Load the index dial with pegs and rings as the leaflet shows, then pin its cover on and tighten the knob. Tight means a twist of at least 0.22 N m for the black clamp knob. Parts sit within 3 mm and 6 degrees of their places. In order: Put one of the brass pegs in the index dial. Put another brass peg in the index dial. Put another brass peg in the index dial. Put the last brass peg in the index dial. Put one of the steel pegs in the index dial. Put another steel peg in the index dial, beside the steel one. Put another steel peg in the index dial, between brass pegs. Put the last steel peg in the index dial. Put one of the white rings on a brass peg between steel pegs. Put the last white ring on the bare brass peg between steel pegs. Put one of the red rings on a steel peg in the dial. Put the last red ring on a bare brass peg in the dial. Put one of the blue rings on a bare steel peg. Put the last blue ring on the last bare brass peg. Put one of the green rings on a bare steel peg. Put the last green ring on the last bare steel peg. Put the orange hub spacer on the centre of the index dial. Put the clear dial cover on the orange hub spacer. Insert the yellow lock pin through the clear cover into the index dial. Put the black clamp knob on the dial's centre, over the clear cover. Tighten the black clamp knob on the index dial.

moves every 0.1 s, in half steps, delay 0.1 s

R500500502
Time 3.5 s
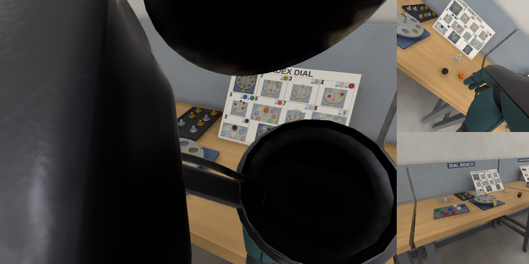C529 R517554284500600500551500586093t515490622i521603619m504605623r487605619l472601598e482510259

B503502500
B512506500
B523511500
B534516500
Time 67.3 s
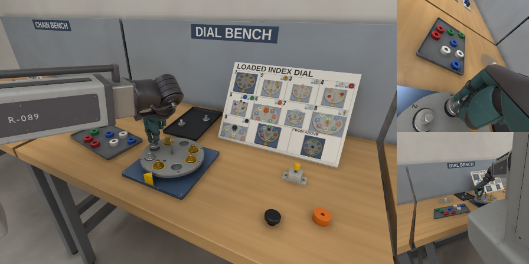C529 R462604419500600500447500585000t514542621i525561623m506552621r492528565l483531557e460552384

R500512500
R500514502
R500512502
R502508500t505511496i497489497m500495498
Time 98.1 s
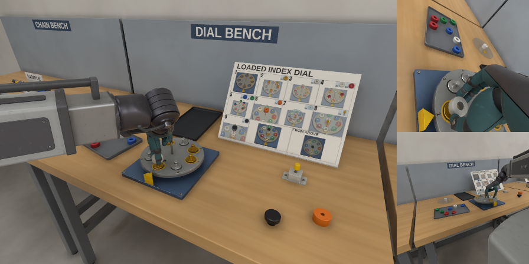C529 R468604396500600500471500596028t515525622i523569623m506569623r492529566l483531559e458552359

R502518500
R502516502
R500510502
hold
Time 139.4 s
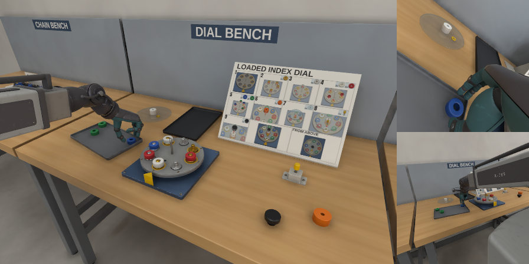C529 R434615446500600500569500573041t515519622i524576623m507576623r491531579l482532570e407561401

R497506496
R493502491
R493500491
R495500491
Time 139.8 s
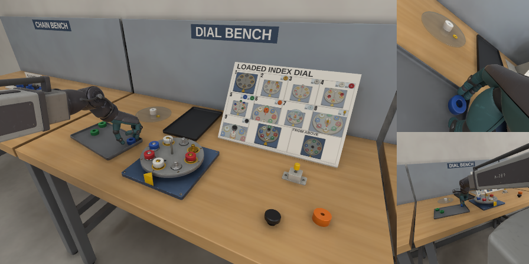C529 R433617445500600500569500573041t515519622i524576623m507576623r491531579l482532570e406562400

R498504498
R504508502
R505510505
R504510502
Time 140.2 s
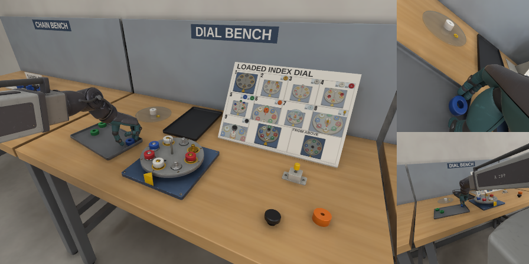C529 R433618444500600500569500573041t515519622i524576623m507576623r491531579l482532570e406563399

hold
R502502500
Rt500502500i500498500m500498500
Rt500505500i500495500m500495500
Ri500495500
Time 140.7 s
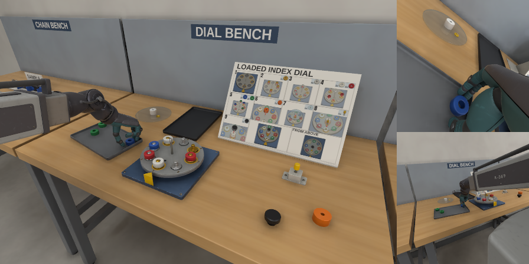C529 R433619445500600500569500573040t515520622i524575623m507575623r491531579l482532570e406564400

Rt500504500i500495500m500495500
Rt500501500i500498500m500499500r500500499
Rt501506498i500496499m499497499r500499497l501500498
R502496500t501507498i500496499m499497499r500499496l502499496
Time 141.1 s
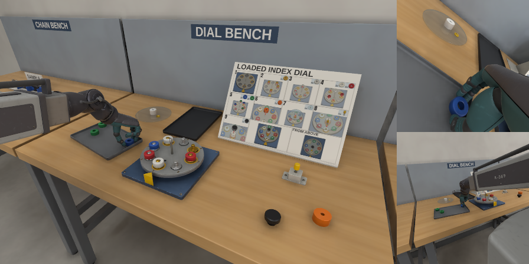C529 R433619444500600500569500573031t515524622i524570623m507570623r491531579l482532570e406564400

R502482500m500496499r500499496
R502466500i499496500r500499496l502499496
R502458500r500499496l501499496
R502462500t500506499r500499496l501499496
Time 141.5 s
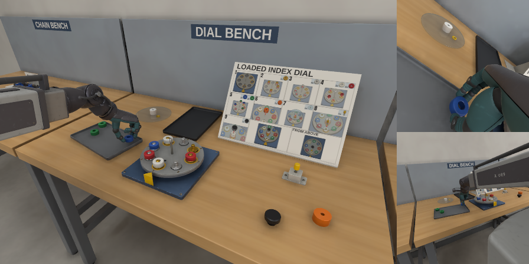C529 R433615444500600500569500573028t515526621i524569623m506570623r491530575l483531566e406561400

R502478500r500499496l501500497
Rr500499496l501500498
Rt500506499i500497499r500499496l500500498
hold
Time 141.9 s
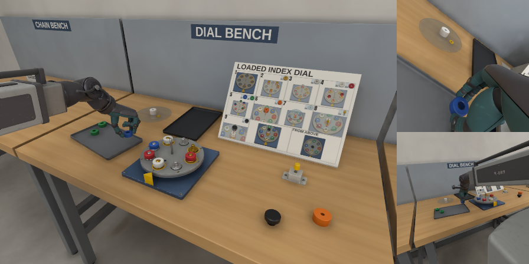C529 R433610444500600500569500573028t515526622i524569623m506569623r491529571l484530561e406556399

R502498500t500504499i500498499m500498499r500500497l500501500
R506480499t500505499r500501498
R517460494t500506499i499497500
R545456481m500497500r500501498
